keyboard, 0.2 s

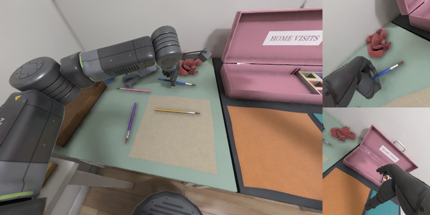R 388 144 173, 0 100 0, 19 0 98, 96, tips 15 -12 123, 21 106 124, 4 106 125, -13 107 122, -28 104 102. L 34 318 387, 0 100 0, -16 0 -99, 0, tips 18 -36 106, 19 -55 108, 7 -44 68, -10 -41 61, -22 -40 55. Base. Head 12 32. Camera 1117, -6 79 61, 100 7 0

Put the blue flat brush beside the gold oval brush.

L> a2 r11 s23 e1 thumb 0 -1 -1 index 0 1 0 middle 0 -1 -1 ring 0 -1 -1 little 0 0 -1
